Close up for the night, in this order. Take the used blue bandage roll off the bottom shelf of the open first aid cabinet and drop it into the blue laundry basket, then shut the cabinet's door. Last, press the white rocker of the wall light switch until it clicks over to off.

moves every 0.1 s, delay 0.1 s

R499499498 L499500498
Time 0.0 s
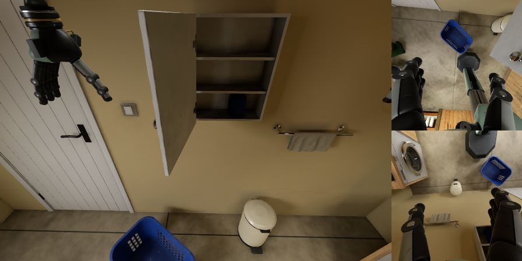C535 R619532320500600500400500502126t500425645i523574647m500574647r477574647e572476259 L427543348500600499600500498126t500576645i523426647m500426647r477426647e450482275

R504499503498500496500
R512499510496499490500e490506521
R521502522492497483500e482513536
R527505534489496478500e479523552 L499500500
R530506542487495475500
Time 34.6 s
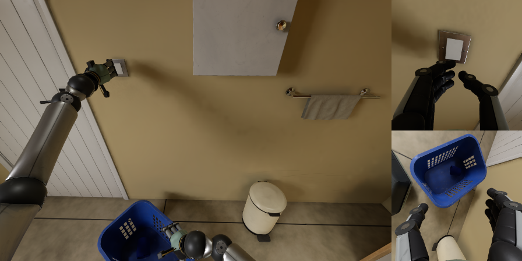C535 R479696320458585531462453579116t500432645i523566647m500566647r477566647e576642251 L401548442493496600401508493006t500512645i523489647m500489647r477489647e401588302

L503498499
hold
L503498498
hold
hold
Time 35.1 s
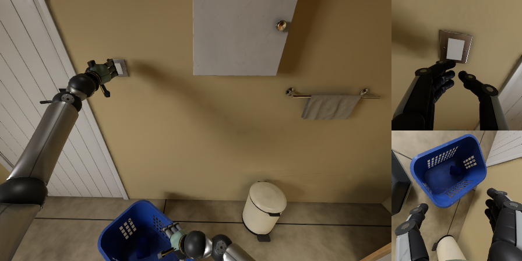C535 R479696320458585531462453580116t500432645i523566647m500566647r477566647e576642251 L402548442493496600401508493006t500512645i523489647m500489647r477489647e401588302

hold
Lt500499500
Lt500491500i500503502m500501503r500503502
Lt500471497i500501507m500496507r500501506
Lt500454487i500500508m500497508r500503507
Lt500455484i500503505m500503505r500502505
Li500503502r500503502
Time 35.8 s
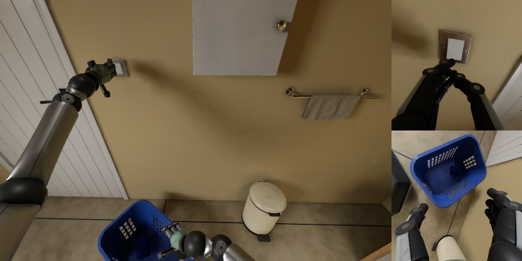C535 R479696320458585531462453579116t500432645i523566647m500566647r477566647e576642251 L402548442493496600401508493000t500488644i523488654m500478655r477489653e401588302

Lt500478487i500502501m500516499r500504500
Lt500483488i500502500m500522497r500504499
Lt500492493i500507494m500526492r500506494
Lt500505498i500506480m500527478r500504480
Lt500517501i500502463m500523461r500499464
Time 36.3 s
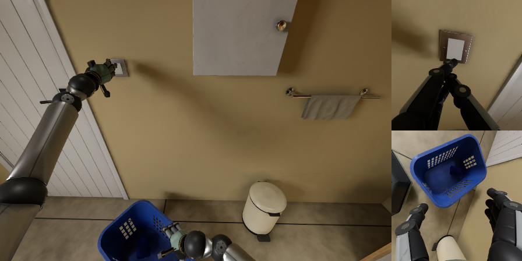C535 R479696320458585531462453579116t500432645i523566647m500566647r477566647e576642251 L402548442493496600401508493000t500480644i523496652m500472656r477497651e401588302

Lt500520500i500493463m500514459r500491462
Lt500520503i500489475m500512466r500491476
Lt500514502i500492490m500510475r500493491
Lt500507501i500495497m500500491r500495497
Li500497497m500500495r500497497
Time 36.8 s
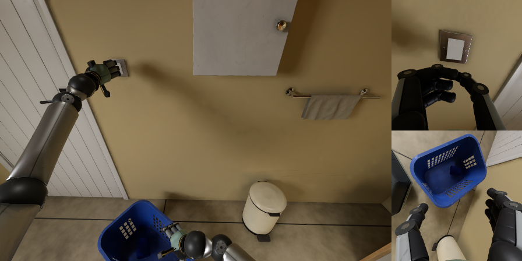C535 R479696320458585531462453580116t500432645i523566647m500566647r477566647e576642251 L402548442493496600401508493000t500500643i523491612m500486613r477492611e401588302

L501500503t500501501i500498497m500501497
L502503514t500500501
L503505523m500502499
L504507526t500499501
L503506523m500501499
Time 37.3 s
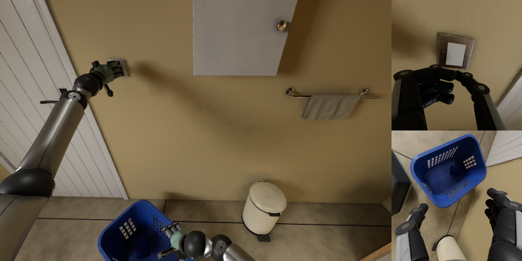C535 R479696320458585531462453579116t500432645i523566647m500566647r477566647e576642251 L402551450493496600401508493000t500502644i523489609m500487609r477489608e405585306

L503503516m500501499
L502501512t500499500m500501499
L501500509
L501499507
L502499506t500500501
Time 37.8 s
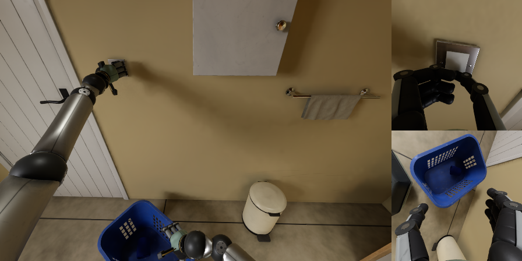C535 R479696321458585531462453579116t500432645i523566647m500566647r477566647e576642252 L402552458493496600401508493000t500499644i523489609m500489608r477489608e412576312

L503499506
hold
hold
L506499491
L506501476t500504504
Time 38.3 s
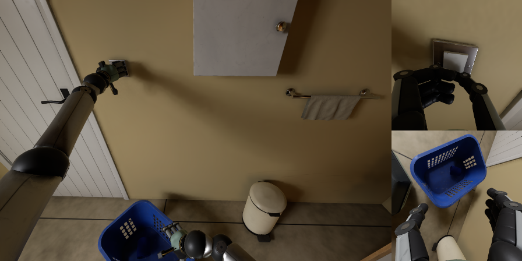C535 R479696321458585531462453579116t500432645i523566647m500566647r477566647e577642252 L402552460493496600401508493000t500497643i523489609m500489608r477489608e414574314

L500506460
R499498497501500500500 L496510449t500501500e470546467
L497513453
L499515462
R502500501 L502512476
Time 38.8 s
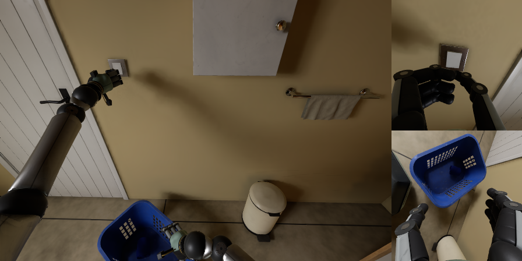C535 R479696320458585531462452579116t500432645i523566647m500566647r477566647e577642252 L402558438493496600401508493000t500500645i523489609m500489608r477489608e400594299

R502500501 L502509485
L501503493
hold
hold
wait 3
L501499499
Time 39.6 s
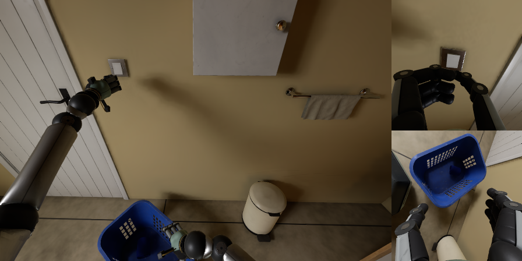C535 R479696321458585531462452579116t500432645i523566647m500566647r477566647e577642252 L402561433493496600401508493000t500500645i523489609m500489608r477489608e396599293

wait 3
Lt500503502i500499504m500499504r500499504
Lt500521507i500490521m500491521r500490521
Lt500549507i500467537m500467537r500466537
Lt500565500i500450533m500450533r500450533
Lt500555496i500447517m500447517r500447517
Lt500540492
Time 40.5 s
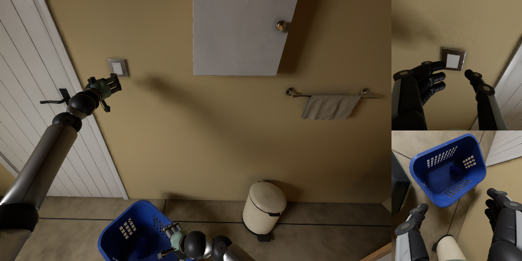C535 R479696321458585531462452579116t500432645i523566647m500566647r477566647e577642252 L402561433493496600401508493057t500536653i523461644m500461644r477461644e396599293

Lm500484499
Lt500510496m500495499r500494499
Lr500498500
Li500499500
hold
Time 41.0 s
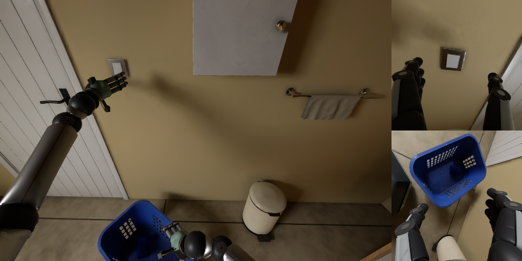C535 R479696321458585531462452579116t500432645i523566647m500566647r477566647e577642252 L402561433493496600401508493126t500575646i523427647m500427647r477426646e396599293

hold
hold
hold
hold
hold
